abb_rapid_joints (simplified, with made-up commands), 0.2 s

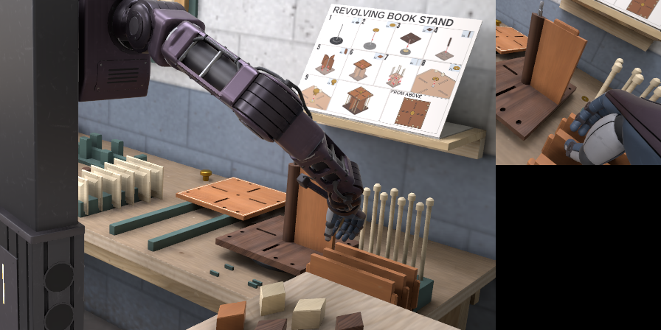R joints -3 76 -33 91 126 -22 -46, 385 -350 155, -1 31 -95, 95 30 8, 13, tips 13 30 102, 17 53 104, 3 57 104, -11 58 103, -23 60 92. Torso joints 791. Base. Camera -686 -1316 696, 63 73 -27, 77 -64 6
MoveAbsJ [-3.5,75.6,-32.9,91.4,125.9,-22.3,-46.3], v10, fine, tool0;
g_MoveTo 13.0;
Set_thumb [13.5,29.6,102.2];
Set_index [17.4,53.5,104.0];
Set_middle [3.1,56.9,104.5];
Set_ring [-10.7,57.8,102.5];
Set_little [-23.0,59.6,92.1];
Set_torso [791.0];
Set_base [0.0,0.0,0.0];

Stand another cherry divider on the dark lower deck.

MoveAbsJ [-3.3,73.1,-28.7,78.3,132.3,-35.2,-49.9], v300, fine, tool0;
g_MoveTo 24.4;
Set_thumb [12.3,20.8,104.4];
Set_index [17.4,57.9,105.6];
Set_middle [3.1,58.2,105.5];
Set_ring [-10.8,57.7,102.6];
Set_little [-23.0,59.4,92.1];
Set_base [0.1,0.0,0.0];
